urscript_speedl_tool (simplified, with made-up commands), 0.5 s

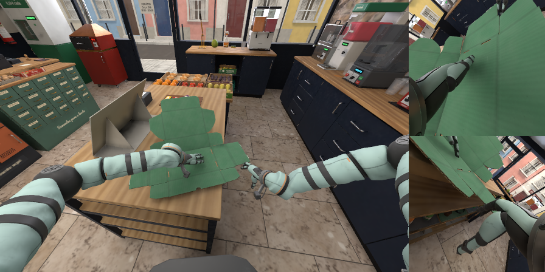R 210 583 354, -8 97 21, -32 -23 92, 81, tips 13 -10 103, 18 88 105, 4 89 105. L -62 562 382, -3 100 -3, -57 -5 -82, 25, tips 47 -87 62, 22 -120 81, 3 -129 86. Base. Camera 1418, 0 67 74, 100 0 0

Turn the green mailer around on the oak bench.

right: speedl(in_tool([-0.076, 0.138, 0.031, 0.00, 0.08, -0.34]), a=5)
right: rq_move(0)
right: set_thumb([0.000, 0.000, 0.000])
right: set_index([0.000, 0.000, 0.000])
right: set_middle([-0.001, 0.002, 0.001])
left: speedl(in_tool([0.000, 0.000, 0.000, 0.00, 0.00, 0.00]), a=5)
left: rq_move(222)
left: set_thumb([0.000, 0.000, 0.000])
left: set_index([0.000, 0.000, 0.000])
left: set_middle([0.000, 0.000, 0.000])
set_base([0.000, 0.000, 0.000])
